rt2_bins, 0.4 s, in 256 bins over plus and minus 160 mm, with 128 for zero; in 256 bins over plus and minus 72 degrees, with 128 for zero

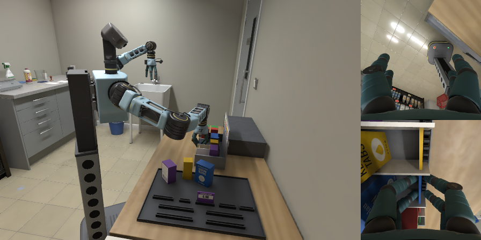R 498 -217 908, 8 13 -99, -84 55 0, 10, tips 18 -13 131, 19 13 131, -19 13 131, -19 -13 130. L 381 360 1220, 0 0 -100, 0 -100 0, 112, tips 19 66 131, 19 -66 131, -19 -66 131, -19 66 131. Base. Camera -73 -1109 1431, 41 85 -34, 90 -42 4

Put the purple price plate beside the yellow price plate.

0 128 128 148 128 128 128 230 128 128 128 128 128 128 128 128 128 128 128 128 128 128 128 128 128 128 0 128 128 128 128 128 128 128 128 128 128 128 128 128 128 128
